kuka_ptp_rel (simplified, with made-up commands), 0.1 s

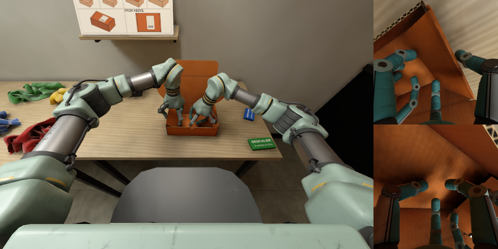R joints 71 26 -73 90 -125 94 124, 534 -36 24, 2 38 -92, 3 92 38, 35, tips 0 -23 145, 23 13 147, -23 13 147. L joints 83 17 -82 84 -136 116 115, 537 56 55, 0 0 -100, 3 100 0, 75, tips 0 45 147, 39 -23 147, -39 -23 147. Torso joints 268. Base. Head 0 50. Camera 99 1 519, 64 0 -77, 0 -100 0

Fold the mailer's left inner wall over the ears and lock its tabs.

R: PTP_REL {A1 0.32, A2 -0.09, A3 0.03, A4 -0.02, A5 0.10, A6 0.27, A7 0.03}
R: GRIP(45.0)
R: SET_thumb({thumb_x 0.0, thumb_y 12.4, thumb_z -1.1})
R: SET_index({index_x -2.5, index_y -1.4, index_z 0.0})
R: SET_middle({middle_x 2.5, middle_y -0.9, middle_z 0.0})
L: PTP_REL {A1 -0.02, A2 0.07, A3 0.00, A4 0.04, A5 0.00, A6 -0.02, A7 -0.02}
L: GRIP(68.8)
L: SET_index({index_x -4.3, index_y 2.2, index_z -0.1})
L: SET_middle({middle_x 4.5, middle_y 2.5, middle_z -0.1})
